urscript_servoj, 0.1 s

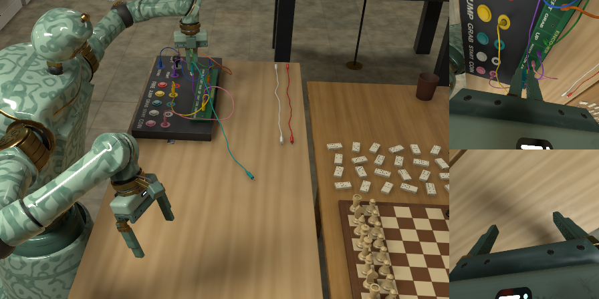R joints 134 82 -88 115 -137 128 -172, 489 -444 993, 32 -12 -94, -38 -92 -1, 110. L joints 127 80 -90 109 149 -125 -6, 469 402 940, 4 -15 -99, 99 17 2, 10. Torso joints 157. Base. Camera 692 -1248 1840, -5 80 -60, 100 7 1
servoj([2.3401, 1.4371, -1.5280, 2.0008, -2.3876, 2.2269, -3.0094]) # right
rq_move(0) # right
servoj([2.2221, 1.4032, -1.5733, 1.8971, 2.6071, -2.1751, -0.0987]) # left
rq_move(231) # left
set_torso([0.157])
set_base([0.000, 0.000, 0.0000])

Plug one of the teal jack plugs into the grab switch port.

servoj([2.3403, 1.4366, -1.5282, 2.0013, -2.3890, 2.2277, -3.0093]) # right
servoj([2.1802, 1.6443, -1.5471, 2.0500, 2.6453, -1.9896, -0.2177]) # left
rq_move(255) # left
set_base([0.000, 0.000, 0.0002])
